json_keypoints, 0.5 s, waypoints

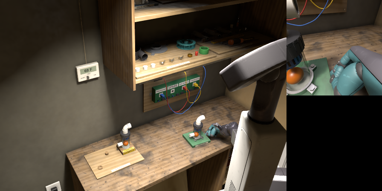R 711 -1 14, 16 60 -79, 97 -25 0, 0, tips 22 45 80, 18 51 120, 6 37 88, -9 31 78, -20 32 71. Base. Camera -612 549 1160, 84 -10 -53, -11 -99 0
{"arm": {"points": [691.8, -72.2, 108.5, 701.2, 1.8, 14.0, 720.5, -3.2, 14.0], "thumb": [21.5, 45.1, 79.8], "index": [17.8, 50.9, 119.7], "middle": [6.3, 37.0, 87.8], "ring": [-8.9, 31.1, 78.2], "little": [-19.6, 32.0, 71.1]}, "base": [0.0, 0.0, 0.000]}

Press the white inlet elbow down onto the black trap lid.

{"arm": {"points": [693.2, -74.4, 108.3, 702.0, -0.1, 13.9, 721.4, -5.1, 13.9], "thumb": [21.8, 45.8, 79.7], "index": [18.3, 48.2, 119.0], "middle": [6.5, 36.5, 86.6], "ring": [-8.5, 31.0, 78.4], "little": [-19.2, 32.1, 71.1]}, "base": [0.0, -0.1, 0.000]}
